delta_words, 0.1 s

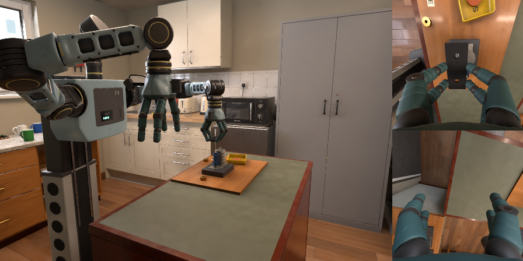R -86 109 612, 0 100 0, 27 0 96, 112, tips 19 -66 131, 19 66 131, -19 66 131, -19 -66 131. L 77 232 1106, -1 100 0, 87 1 -49, 29, tips 19 21 130, 19 -24 131, -19 -24 131, -19 22 131. Base. Camera 1253, 0 18 98, 100 1 0

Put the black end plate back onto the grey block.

R right 0 tipaway 0 L right 8 down 15 near 29 tipaway 0 close 15t500478491i500535483m500535483r500467484 B500500500
